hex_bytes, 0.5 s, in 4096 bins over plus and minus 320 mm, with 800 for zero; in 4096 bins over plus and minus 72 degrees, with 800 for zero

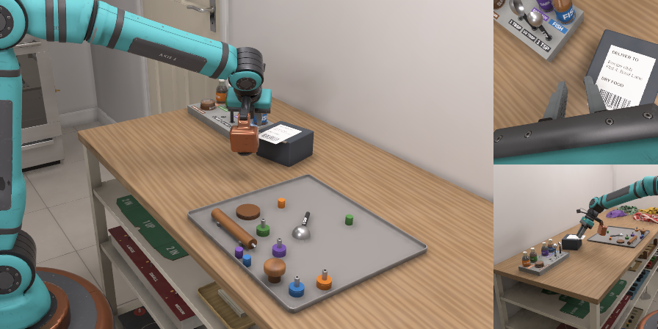R 16 572 1441, 8 82 57, 99 0 -14, 28. Base. Camera 680, 0 44 90, 100 0 0

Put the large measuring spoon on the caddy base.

57A96F66C7D3792843BE4800800800
